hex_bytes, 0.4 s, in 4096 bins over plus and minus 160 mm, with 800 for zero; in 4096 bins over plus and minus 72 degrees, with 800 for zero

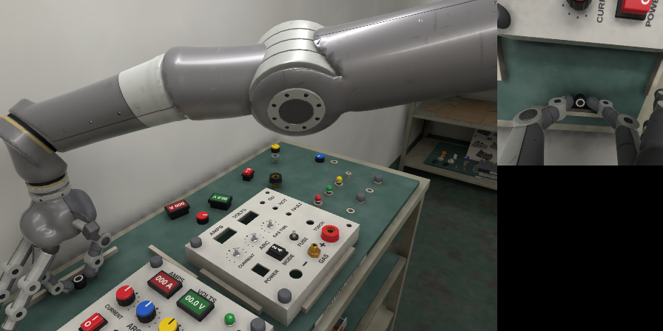R -336 460 453, -3 100 -4, -58 -5 -81, 23, tips 0 -24 176, 30 125 157, 0 22 178, -30 125 157. Base. Camera 501, -2 48 88, 100 5 0

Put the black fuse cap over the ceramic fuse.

81080580B8058067F3FBA8008377E98007E081A8007A57DD8007DF81A800800800
